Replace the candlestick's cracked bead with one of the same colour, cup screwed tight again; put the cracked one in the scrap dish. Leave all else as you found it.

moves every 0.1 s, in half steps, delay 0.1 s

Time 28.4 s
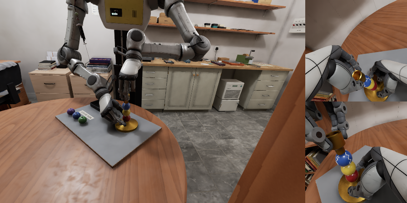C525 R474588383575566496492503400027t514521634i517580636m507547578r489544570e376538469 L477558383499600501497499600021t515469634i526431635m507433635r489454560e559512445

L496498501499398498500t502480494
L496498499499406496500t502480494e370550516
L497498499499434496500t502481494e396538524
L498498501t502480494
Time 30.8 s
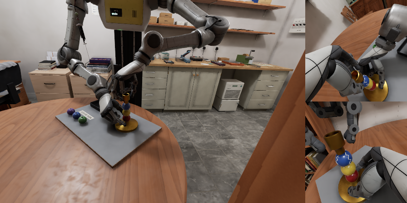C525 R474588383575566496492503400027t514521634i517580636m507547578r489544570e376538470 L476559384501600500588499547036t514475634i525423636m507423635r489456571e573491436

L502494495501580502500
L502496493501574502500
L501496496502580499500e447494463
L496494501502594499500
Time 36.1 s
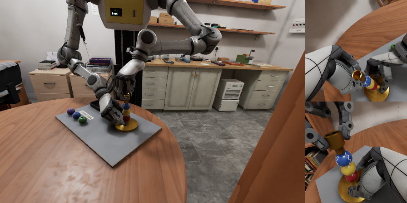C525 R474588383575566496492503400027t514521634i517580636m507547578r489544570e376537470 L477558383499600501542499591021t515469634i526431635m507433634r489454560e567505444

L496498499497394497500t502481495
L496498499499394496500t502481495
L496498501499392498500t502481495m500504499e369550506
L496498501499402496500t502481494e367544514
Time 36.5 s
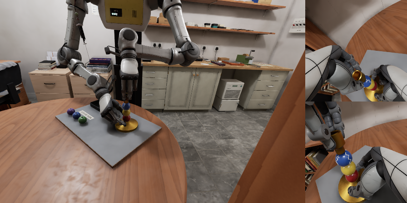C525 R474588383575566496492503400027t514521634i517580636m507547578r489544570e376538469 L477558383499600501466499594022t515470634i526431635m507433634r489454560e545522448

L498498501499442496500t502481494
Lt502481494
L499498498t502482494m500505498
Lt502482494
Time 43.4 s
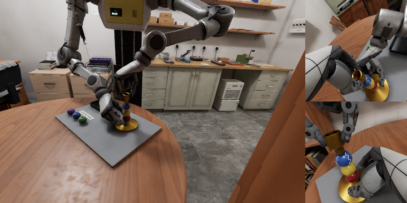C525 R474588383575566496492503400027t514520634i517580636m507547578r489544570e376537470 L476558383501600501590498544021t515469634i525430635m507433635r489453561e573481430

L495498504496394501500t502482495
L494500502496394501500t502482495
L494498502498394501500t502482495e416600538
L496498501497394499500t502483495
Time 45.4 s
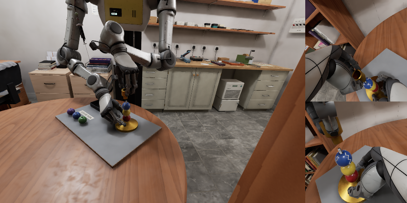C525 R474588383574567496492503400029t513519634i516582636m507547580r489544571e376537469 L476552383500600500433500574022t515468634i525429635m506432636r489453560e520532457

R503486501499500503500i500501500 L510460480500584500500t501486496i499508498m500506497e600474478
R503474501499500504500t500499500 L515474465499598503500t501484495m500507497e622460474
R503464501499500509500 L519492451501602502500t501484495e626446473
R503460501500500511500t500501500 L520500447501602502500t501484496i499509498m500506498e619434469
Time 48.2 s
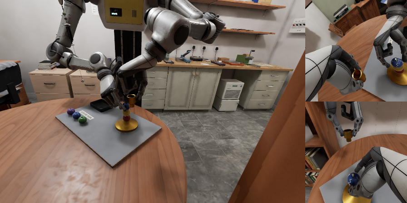C525 R475569383563578495492500400024t514523634i516578636m507547580r489544571e370532458 L486547355500600500598500519022t515468634i525429635m507432635r489453560e563489427

Rt501504500i500494500 Lt500490497
Rt501505500i500494500 Lt500490498
Rt500499500i500494500 Lt500490498
Rt500505499i500495499 Lt500490498
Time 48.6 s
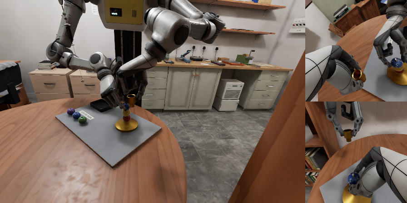C525 R475569383563578495492500400018t514525635i516573636m507547580r489544571e370532458 L486547355500600500598500519022t515469634i525429635m507432635r489453560e563489427

Rt501510498i501491497m500500497r500500497 Lt500489497
Rt502516496i502488496 Lt500489497
Rt501515496m500500496r500500497 Lt500489497
R499488503t501515497i502487497m500500497r500500497 Lt500490497
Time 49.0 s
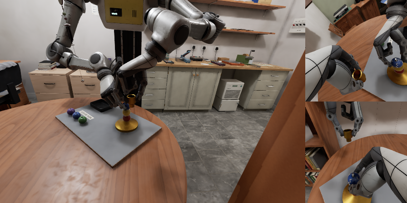C525 R475569383563578495492500400017t515526634i517571635m507547577r489544568e370532458 L486547355500600500598500519022t515468634i525429635m507432635r489453560e562489427

R499468503t501514497m500500497r500500497 Lt500490497
R499450503t501514497m500500497r500500497e491486474 Lt500490497
R501444502t501514497m500500497r500501497 Lt500490497
R493446509501498502500t501514497m500500497r500501497 Lt500490498
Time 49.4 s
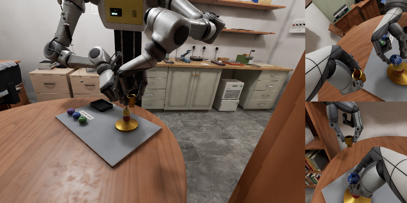C525 R475562383563578495492500400017t515526634i517571636m507547573r489544565e369530456 L486547355500600500598500519022t515468634i525429635m507432635r489453560e563489427

R478454522500494506500t501514497m500500497r500501497 Lt500490498
R461472541499492509500t501513497m500500497r500501498 Lt500490498
R444494560500490511500t501513497m500501497e436482518 Lt500489497
R433514570500490513500t501513497r500502499e428480531 Lt500489497
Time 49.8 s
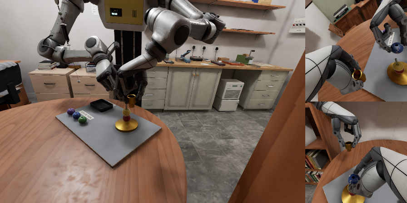C525 R469554389559581497496499400016t515527634i517571636m507548569r489545561e363527454 L486547355500600500598500519022t515469634i525429635m507432635r489453560e563489427

R431528570500490513500t501513497e430482543 Lt500490497
R435540569501488510500t501513497e435482550 Lt500490497
R438548566501488510500t501513497e441482550 Lt500490497
R438552564500490511500t501513497e446482551 Lt500490498
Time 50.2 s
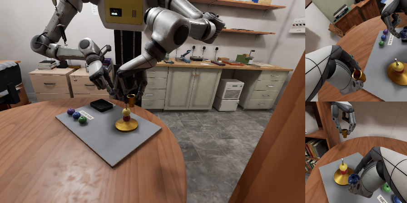C525 R454561404552585501504499400016t515527634i517571636m507548568r489547560e348524464 L486547355500600500598500519022t515468634i525429635m507432635r489453560e563489427

R440552565500490511500t501513497 Lt500490498
R443550562500490511500t501513497 Lt500490498
R446552559502490512500t501513497 Lt500490497
R459552546501492510500t501513497 Lt500490497
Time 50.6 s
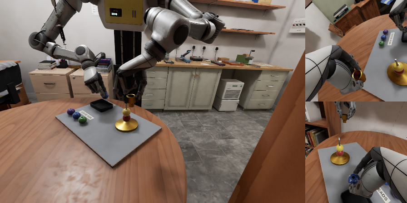C525 R441572417545589504511499401016t515527634i517571636m507548568r489547560e337520476 L486547355500600500598500519022t515469634i525429635m507432635r489453560e562489427

R478548527t501513497 Lt500490497
R492536513t501513497e500502511 Lt500490498i499507498
R498520507t501513497e502502499 Lt500490498
Rt501513497 Lt500490498
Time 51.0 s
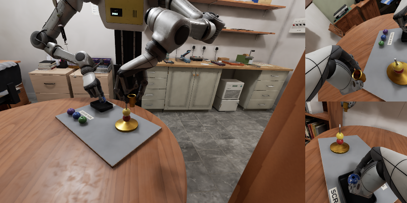C525 R437581422541591505513500401016t515527634i517571636m507548568r489547560e334519482 L486547355500600500598500520022t515469634i525429635m507432635r489453560e562489427

Rt501513497 Lt500489497
Rt501513497 Lt500489497
R499506504t501513497 Lt500489497
R499522504t501513497 Lt500489497
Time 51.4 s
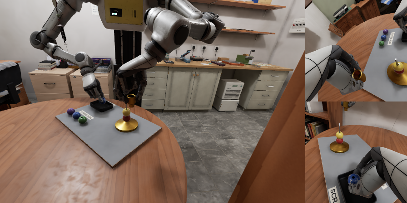C525 R437582422542591505513500401016t515527634i517571636m507548568r489547560e334519482 L486547355500600500598500519022t515469634i525429635m507432635r489453560e562489427

R499530504t501513497 Lt500489497
R499530504t501513497 Lt500490497
R499522504t501513497 Lt500490497
R499518504t501513497 Lt500489497
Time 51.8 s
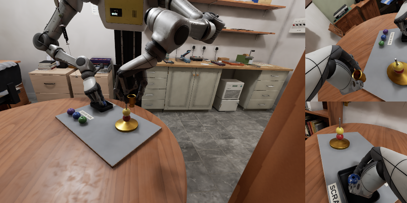C525 R437587422542591506513500401016t515527634i517571636m507548568r489547560e336521484 L486547355500600500598500519022t515469634i525430635m507432635r489453560e562489427

R499514504t501513497 Lt500489497
R501512504t501513497i502487496 Lt499489497
Rt501512498 Lt499490497
Rt500512497i501486496 Lt499490497
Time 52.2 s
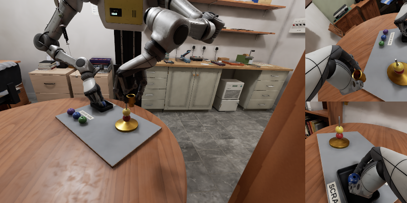C525 R436588422542591505513500401016t515527634i517571635m507548568r489547560e337521485 L486547355500600500598500519022t515469634i525429635m507432635r489453560e562489427

Rt501513497 Lt499490497
R501498502500500500500t501513497 Lt499489498m500503499
Rt501513498 Lt499489498
R500500500t501513497 Lt499489498
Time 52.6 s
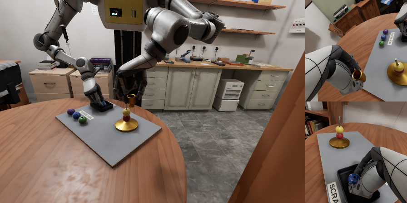C525 R436588422542591506513500401017t515527634i516571635m507548568r489547560e337521485 L486547355500600500598500519022t515469634i525430635m507432635r489453560e562489427

Rt501513497 Lt499489497
Rt501513497i502487497 Lt499489497
R501498502t501513497 Lt499489497
Rt501513497 Lt499490497
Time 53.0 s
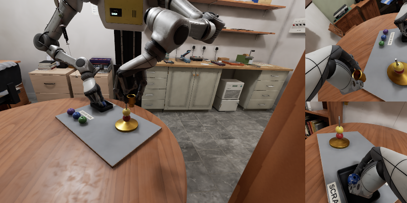C525 R436588422542591506513500401017t515527634i516571635m507548568r489547560e337521485 L486547355500600500598500519022t515469634i525429635m507432636r489453560e562489427

Rt501514497 Lt499490497
Rt501514497 Lt499490497
R501500502t500511498i501489497 Lt499489497
R501504502500502500500t500504499i500496499 Lt499490497
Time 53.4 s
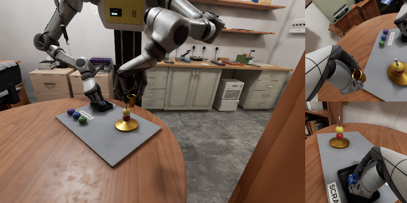C525 R436588422542591506513500401017t515527634i516571636m507548568r489547560e337521485 L486547355500600500598500519022t515469634i525430635m507432636r489453560e562489427

R501510504t500499500i500501500 Lt499490497
Lt499490497
R501502504t500499500 Lt499490498
R501480502i501500500 Lt499490498
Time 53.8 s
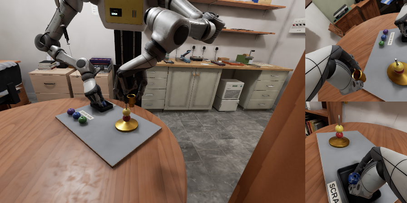C525 R436589422542591505513500401020t514525634i516573636m507548568r489547560e337522486 L486547355500600500598500519022t515469634i525430635m507432636r489453560e562489427

R498456501t500498500i501502500 Lt499490498
R487442488500508500500t499495500i500507500m500499503r500499503 Lt499489497
R473442471500520500500t499492500i500510500m500499506r500499505e485486486 Lt499489497
R458462453500534500500t498490500i499511500m500500506r500499506e497498499 Lt499489497
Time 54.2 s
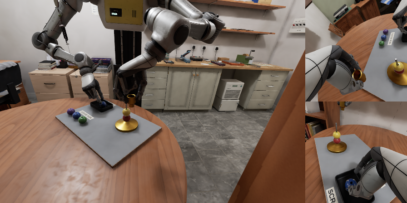C525 R434580420542591503508500400025t514521634i517578636m507548570r489546562e335520485 L486547355500600500598500519022t515469634i525430635m507432636r489453560e562489427

R445488439500546500500t499492500i500509500m500500507r500499505e513512512 Lt499490497
R440502432500550500500t499496500m500500506r500498505e524522515 Lt499490497
R440504432499552503500t500499500r500498504e530526508 Lt499490497
R441506434499552503500m500500502 Lt499490497
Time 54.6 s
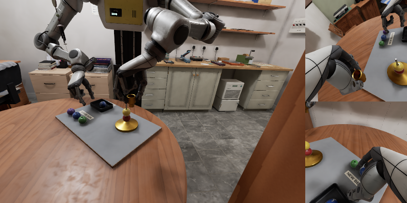C525 R423577406542590490475501403039t512512634i516588636m507547578r489544569e336521487 L486547355500600500598500519022t515469634i525430635m507432636r489453560e562489427

R445508439498548501500 Lt499490498
R462520458498534501500 Lt499490498
R482530479501518502500 Lt499490498
R494522494m500500501 Lt499489497
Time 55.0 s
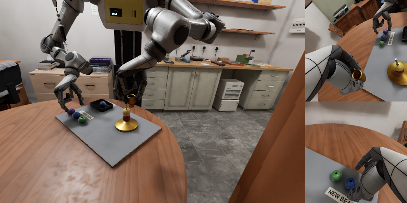C525 R413581394537590479449501414039t512513634i516588636m507547580r489544571e343526488 L486547355500600500598500519022t515469634i525430635m507432636r489453560e562489427

Lt499489497
R499500503498500501500 Lt499490497
Lt499490497
Lt499490497
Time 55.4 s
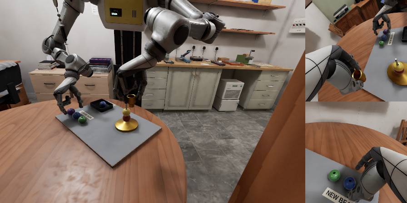C525 R412583394536591478447500415039t512513634i516588636m507547580r489544571e344527488 L486547355500600500598500519022t515469634i525430635m507432636r489453560e562489427

Lt499490498
Lt499490498
Lt499490498
R501500504 Lt499490497
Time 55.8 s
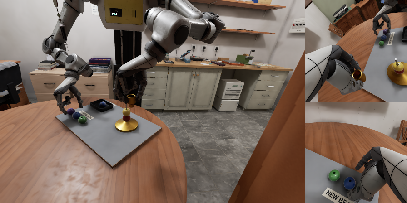C525 R412583394536591478447500415039t512513634i516588636m507547580r489544571e344528488 L486547355500600500598500519022t515469634i525430635m507432636r489453560e562489427

Lt499490497
Lt499490497
R501498502 Lt499490497
Lt499490498
R504506501t500501500i500497500e501500491 Lt499490498
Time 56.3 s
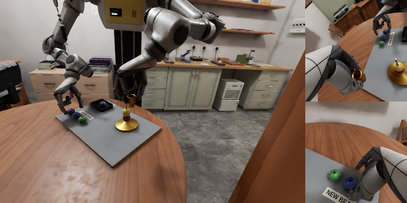C525 R412583394536591478447500415039t512513634i516588636m507547580r489544571e344528488 L486547355500600500598500519022t515469634i525430635m507432636r489453560e562489427

R509522497t501503500i500496500 Lt499490498
R511532494i500495500 Lt499490497
R508534497i500495500 Lt499490497
R504524501t501502500i500494500 Lt499490497
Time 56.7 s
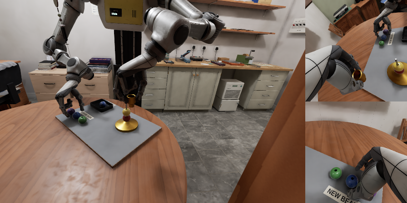C525 R414587393536591478447500415035t513515634i516585636m507547580r489544571e347529487 L486547355500600500598500519022t515469634i525430635m507432636r489453560e562489427

R501512502i500494500 Lt499490497
Rt501503500i500494500 Lt499490498
R501498502t501504500i500494500 Lt499490498
Rt501504500i500494500 Lt499490498
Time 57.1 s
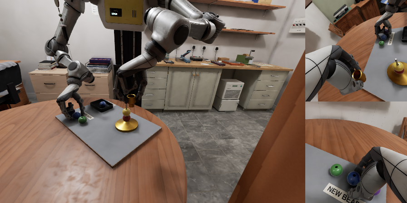C525 R414591393536591478447500415029t513517634i517577636m507547580r489544571e348530488 L486547355500600500598500519022t515469634i525430635m507432636r489453560e562489427

Rt501504500i500494499 Lt499490497
Rt501504500i500493499 Lt499490497
Rt501504500i500499499 Lt499490497
Rt501504500i500499500 Lt499490497
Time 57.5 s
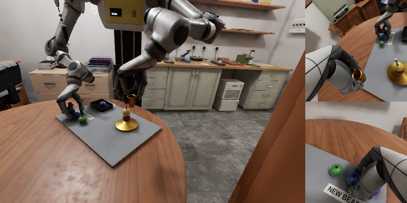C525 R414591393536591478447500415021t514522634i516572636m507547580r489544571e348530488 L486547355500600500598500519022t515469634i525430635m507432636r489453560e562489427

Rt499500500 Lt499490498
R501486502t500504500i501493499m500500499 Lt499490498
R501464502t500509498i501488497m500500496r500500497e488492489 Lt499490498
R511444500500498500500t501513497i502486496e486490479 Lt499490497
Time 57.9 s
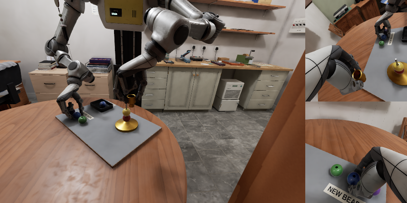C525 R414590393536591478448500415019t514524634i516572636m507547580r489544571e348530488 L486547355500600500598500519022t515469634i525430635m507432636r489453560e562489427

R530428496500494500500t501513497m500500497r500500497e493492468 Lt499490497
R552426492500488500500t501514497i502487496m500500497r500500497e508498457 Lt499490497
R570438488500484500500t501514497m500500497r500500497e521502446 Lt499490498
R582446486500480500500t501514497m500500497r500500497e530506439 Lt499490498
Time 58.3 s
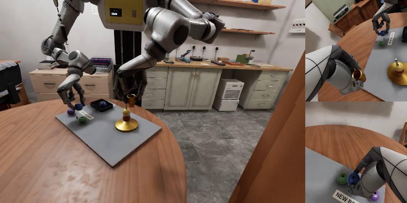C525 R420576392537591479451500413018t514525634i517570635m507547576r489544567e347528482 L486547355500600500598500519022t515469634i525430635m507432636r489453560e562489427

R584448486500480500500t501514498m500500497r500501497e535504437 Lt499490498
R584446486500480500500t501514498i502487497m500500497r500501497e539502436 Lt499490497
R582448486500480500500t501514497m500500497e540500433 Lt499490497
R583450488500480500500t501514497m500500497r500501498e544498432 Lt499490497
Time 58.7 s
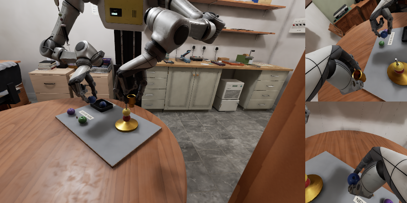C525 R438565389539591485464500407018t514525634i517570635m507548572r489545563e354529469 L486547354500600500598500519022t515469634i525430635m507432636r489453560e562489427

R585450487500480500500t501514497m500501497e548494432 Lt499490497
R588458484500480500500t501513497r500501499e554492435 Lt499490498
R590472486499480498500t501513497r500501499e557494440 Lt499490498
R586484487499482498500t501513497e557494446 Lt499490498
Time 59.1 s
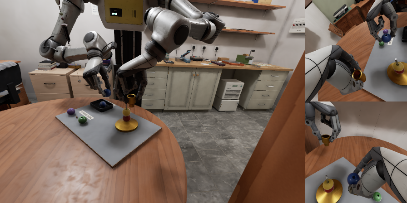C525 R457555386541591491479500402018t514525634i517570636m507548568r489546561e365529455 L486547355500600500598500519022t515469634i525430635m507432636r489453560e562489427

R578496488500484500500t501513497 Lt499490497
R557508493500488500500t501513497 Lt499490497
R531518498499492498500t501513497 Lt499490497
R510516499 Lt499490498
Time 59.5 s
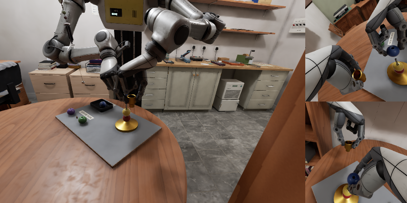C525 R474555383541591496490500400018t514525634i517570636m507549568r489546560e376528447 L486547354500600500598500519022t515469634i525430635m507432636r489453560e563489427

R501508502 Lt499490498
Lt499490498
Lt499490497
Lt499490497
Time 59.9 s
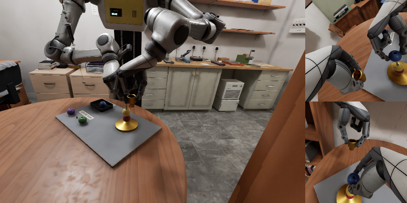C525 R475557383542591496492500400018t514525634i517570636m507549568r489546560e377528447 L486547355500600500598500519022t515469634i525430635m507432636r489453560e563489427

Lt499490497
R498500501 Lt498490497
R498502501 Lt498490498
R499506503 Lt498490498
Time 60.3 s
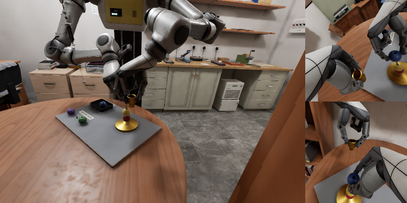C525 R475557383542591496492500400018t514525634i517570636m507549568r489546560e377528447 L486547355500600500598500519022t515469634i525430635m507432636r489453560e563489427

R499508503 Lt498490498
R499510503 Lt499490497
R499512503 Lt498490497
R498512501 Lt498490497
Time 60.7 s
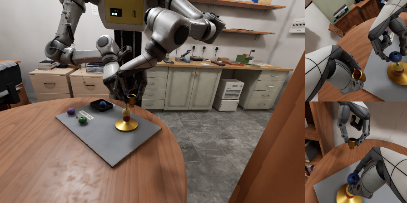C525 R475559383542591496492500400018t514524634i517569636m507549568r489546560e377529448 L486547355500600500598500519022t515469634i525430635m507432636r489453560e563489427

R498510501 Lt498490497
R499510503 Lt498490497
R499510503 Lt498490498
R500510500e501496496 Lt498490498
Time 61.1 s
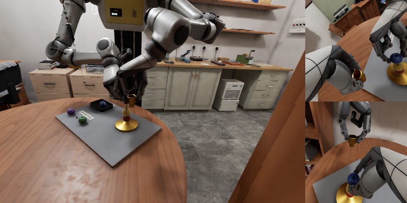C525 R475562383542591497492500400018t514524634i517569636m507549568r489546560e377529449 L486547355500600500598500519022t515469634i525430635m507432636r489453560e563489427

R498512501 Lt498490498
R499514503 Lt498490497
R499514503 Lt498490497
R501512502 Lt498490497
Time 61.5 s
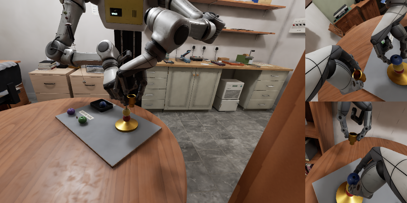C525 R475564383542591497492500400018t514525634i517570636m507549568r489546560e377529449 L486547355500600500598500519022t515469634i525430635m507432636r489453560e562489427

R498512501 Lt498490497
R498512501 Lt498490498
R499512503 Lt498490498
R499512503 Lt498490498
